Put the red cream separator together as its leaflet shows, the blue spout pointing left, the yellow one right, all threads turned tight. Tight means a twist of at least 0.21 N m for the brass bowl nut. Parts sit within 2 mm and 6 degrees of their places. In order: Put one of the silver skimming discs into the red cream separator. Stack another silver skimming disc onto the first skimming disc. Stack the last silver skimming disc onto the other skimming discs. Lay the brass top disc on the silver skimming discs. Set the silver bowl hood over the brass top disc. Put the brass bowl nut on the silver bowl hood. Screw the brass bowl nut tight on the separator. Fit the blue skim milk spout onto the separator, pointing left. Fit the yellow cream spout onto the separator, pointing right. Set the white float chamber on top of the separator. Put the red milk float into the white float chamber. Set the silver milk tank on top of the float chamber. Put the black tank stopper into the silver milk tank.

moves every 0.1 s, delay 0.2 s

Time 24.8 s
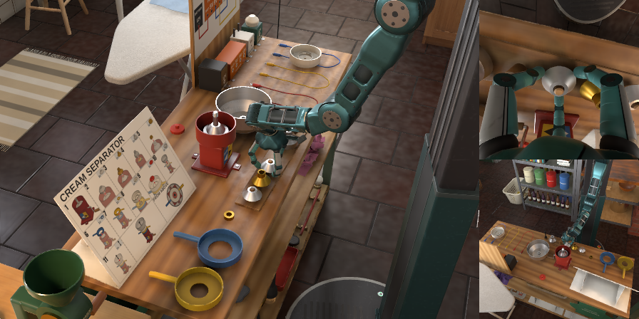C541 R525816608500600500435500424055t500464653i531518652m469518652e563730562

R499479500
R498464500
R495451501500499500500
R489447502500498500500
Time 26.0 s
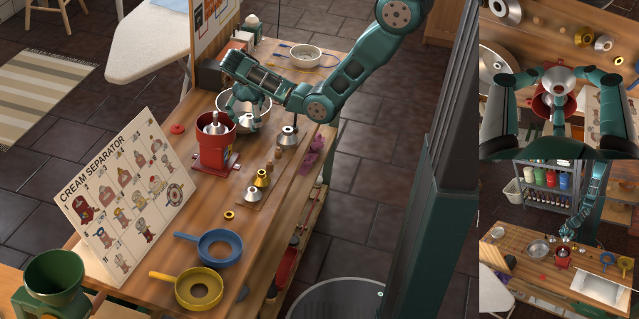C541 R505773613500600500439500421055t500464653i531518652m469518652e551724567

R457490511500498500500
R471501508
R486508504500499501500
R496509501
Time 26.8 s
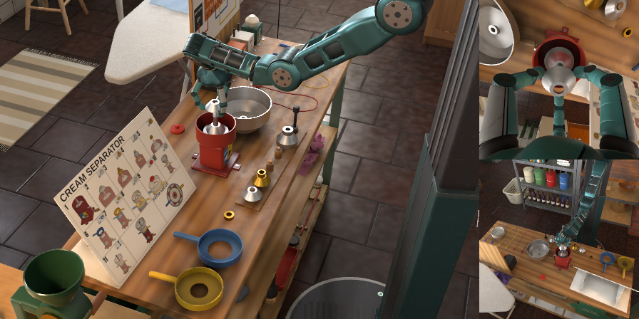C541 R482767620501600500443500418055t500464653i531518652m469518652e531707576

hold
hold
hold
hold
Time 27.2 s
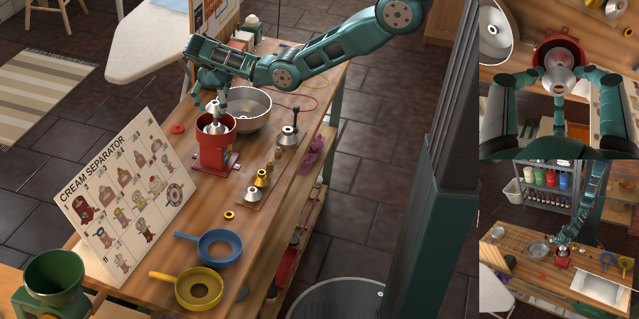C541 R482768620500600500443500418055t500464653i531518652m469518652e531707575

R501508499
R502517499
R502524499
R501526500
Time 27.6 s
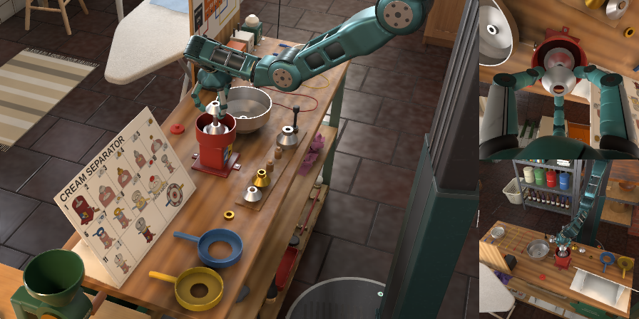C541 R483770619500600500443500418055t500464653i531518652m469518652e531707575

R500525500
R501522500
R500516500
R500509500
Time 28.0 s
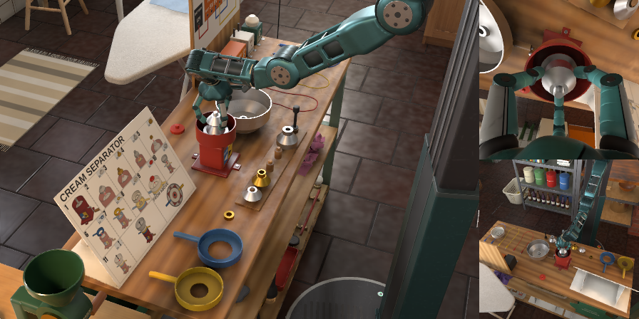C541 R483781619501600500443500418055t500464653i531518652m469518652e530706576

R500504500
hold
hold
Ri496498499m504498499
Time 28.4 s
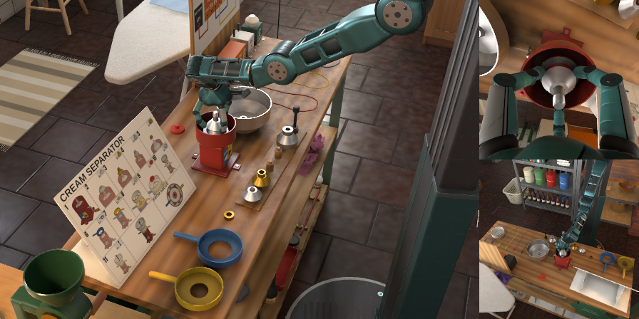C541 R483784619501600500443500418055t500464653i531518652m469518652e528703577

Rt500501500i499499500m501499500
Rt500499500i501500500m499500500
Rt500498500i501501500m499501500
Rt500498500i502501500m498501500
Rt500497500i503502500m498501500
Rm498501500
Ri504502500m498501500
Ri504502500m498501500
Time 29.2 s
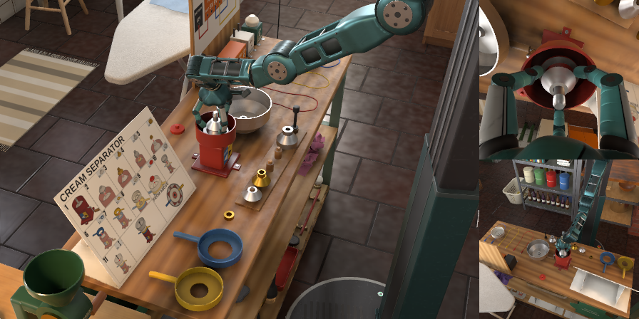C541 R483784620500600500443500418058t500462653i531518652m467519653e528703577

Ri504503500m498501500
Ri505503500m498501500
Rm498501500
Rm497501500
R500499499i505503501
R500491499i505503501m497502500
R500482498501499500500m498501500
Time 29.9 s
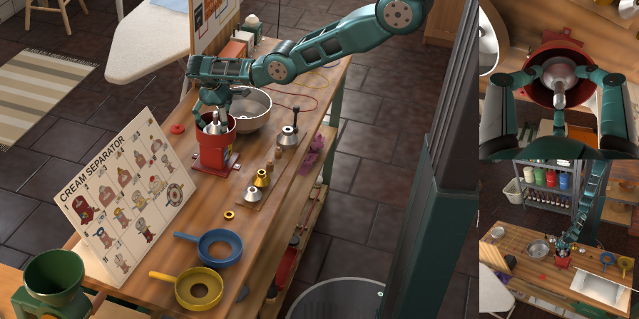C541 R483784620500600499443500418062t500460653i533519652m466520652e528703577

R504476493501495500500t500499500i501500500m501500500
R509474487500491500500i498499500
R514479479500487500500i497498500
R521492469500485500500
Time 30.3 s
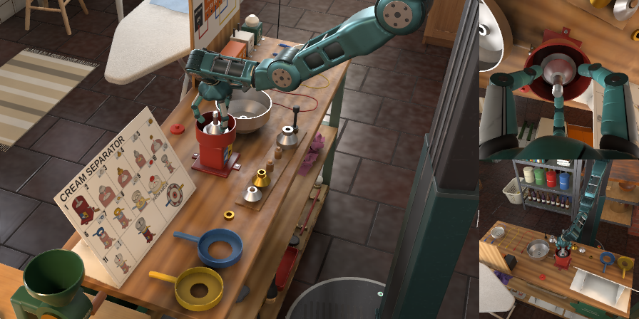C541 R483778618500600500445500416067t500460653i538522653m463521652e532709574

R527508460500483499500
R529519457500482499500
R528524458500481500500
R527527459499482500500
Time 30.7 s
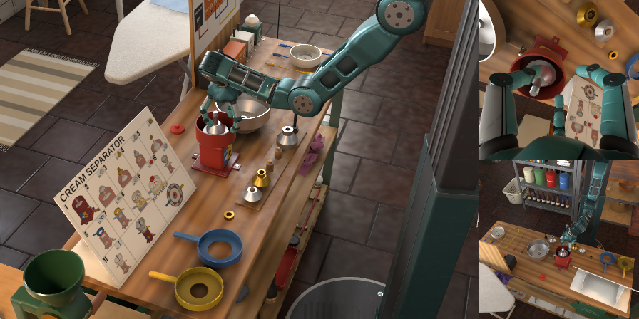C541 R491774606500600500463500407065t500459653i535520653m465520652e545722564

R526530461499482500500
R524534463500482500500
R521537466500482500500
R517538473499483500500
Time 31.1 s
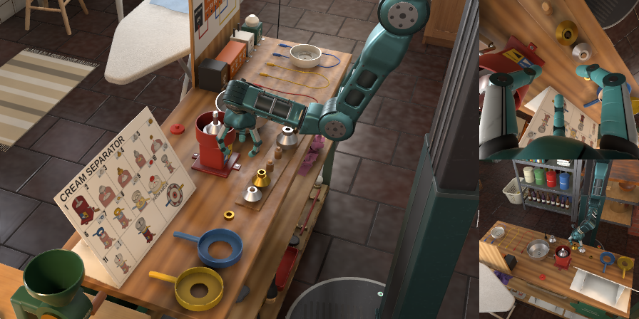C541 R502785589500600500489500401065t500459653i535520653m465520652e564731554

R512536481499486500500
R507528489500490500500
R503518496500494500500
R500509499
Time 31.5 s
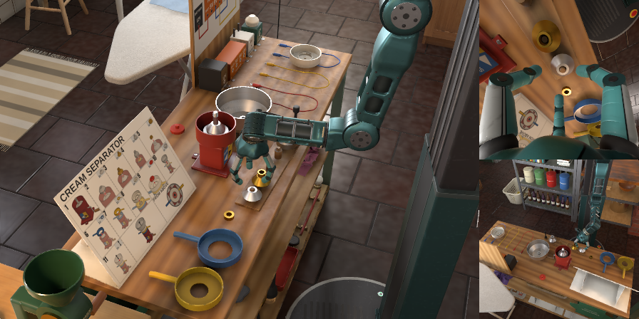C541 R510800577501600500513500401065t500459653i535520653m465520652e576733549

R500504500499499500500
R500502500500499501500
hold
hold
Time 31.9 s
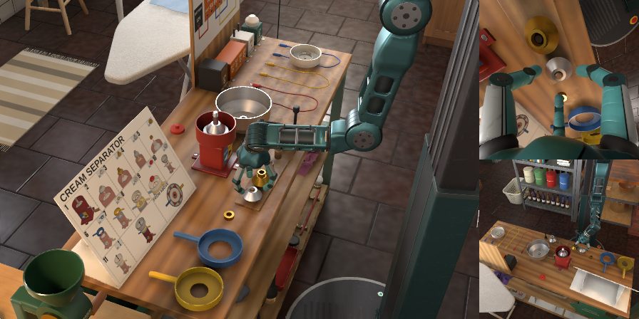C541 R510805576501600500519500402065t500459653i535520653m465520652e577734549

R500510500
R500520501
R500523501
R500519500
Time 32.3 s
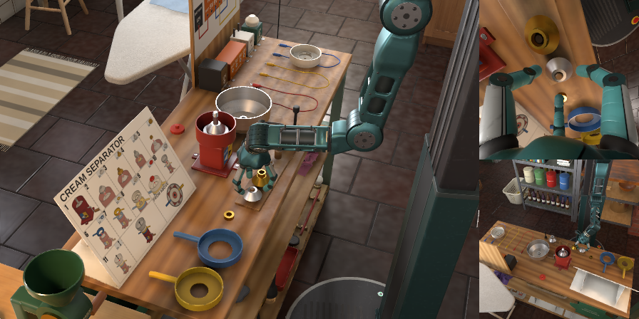C541 R510807576500600500520500402065t500459653i535520653m465520652e577734549

R500513500500500500500
R500508500
hold
hold
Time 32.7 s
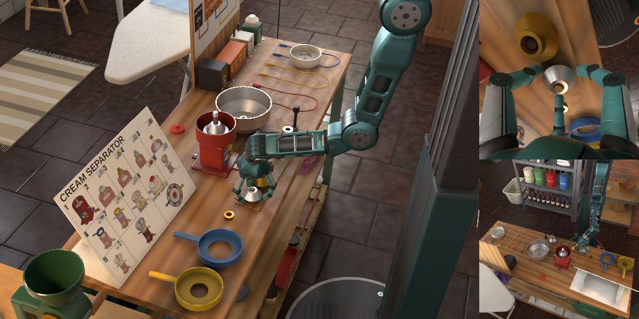C541 R510815576500600500519500402065t500459653i535520653m465520652e575733549

R500500500
Rt500506500i495497500m504498500
hold
Rt500506500m504498500
